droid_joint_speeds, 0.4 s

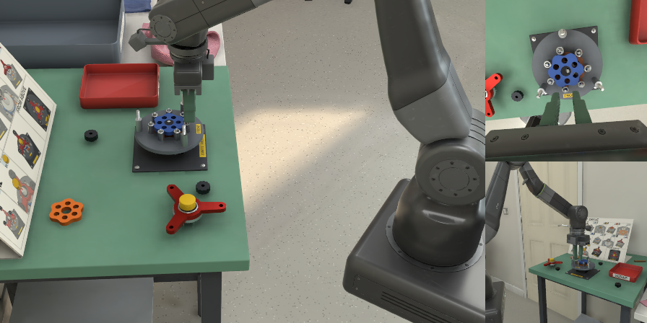R joints -13 34 89 0 57 -20, 538 46 933, 0 0 -100, 55 -83 0, 20. Torso joints 432. Base. Camera -81 912 1705, 38 -66 -64, -85 -52 3

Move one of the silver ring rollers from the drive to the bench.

[0.00, 0.01, 0.00, 0.00, -0.01, 0.00, 0.82, 0.000, 0.000, 0.000, 0.000]
